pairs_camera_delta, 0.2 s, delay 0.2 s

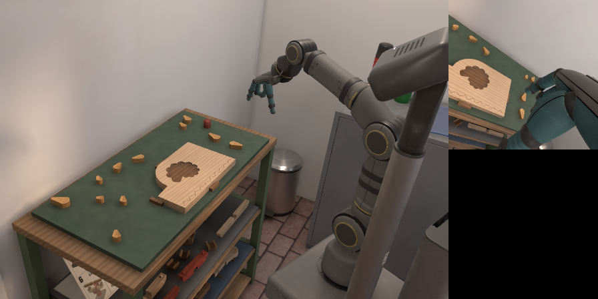R 105 -132 1282, -7 84 53, -65 -45 62, 61, tips 13 -11 103, 13 89 104, 5 37 62. Base. Camera 948, 7 -84 -53

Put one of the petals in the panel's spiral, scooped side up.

position x=-2 y=+0 z=+2 rotation rx=-0.1 ry=+0.1 rz=-0.1 grip=+1 thumb thumb_x=+0 thumb_y=+0 thumb_z=+0 index index_x=+1 index_y=+0 index_z=+0 middle middle_x=+0 middle_y=+0 middle_z=+0 | base forward=+91 left=+17 turn_left=+7.3
